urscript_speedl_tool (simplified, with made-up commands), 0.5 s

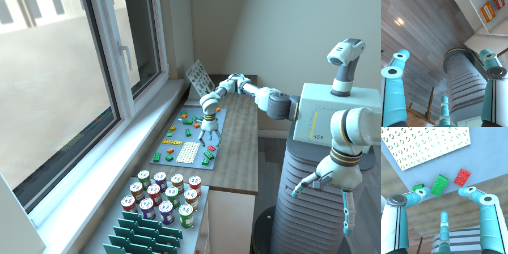R 59 744 1067, 0 100 0, 90 0 44, 63, tips 0 -40 147, 34 20 147, -34 20 147. L 335 522 435, 0 100 0, -89 0 45, 142, tips 0 82 147, 71 -41 147, -71 -41 147. Base. Camera 841, -4 51 86, 100 7 0

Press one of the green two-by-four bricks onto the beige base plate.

right: speedl(in_tool([-0.014, -0.013, 0.026, 0.00, 0.00, -0.02]), a=5)
right: rq_move(140)
right: set_thumb([0.000, 0.000, 0.000])
right: set_index([0.000, 0.000, 0.000])
right: set_middle([0.000, 0.000, 0.000])
left: speedl(in_tool([0.000, 0.000, 0.000, 0.00, 0.00, 0.00]), a=5)
left: rq_move(0)
left: set_thumb([0.000, 0.000, 0.000])
left: set_index([0.000, 0.000, 0.000])
left: set_middle([0.000, 0.000, 0.000])
set_base([0.000, 0.000, 0.000])
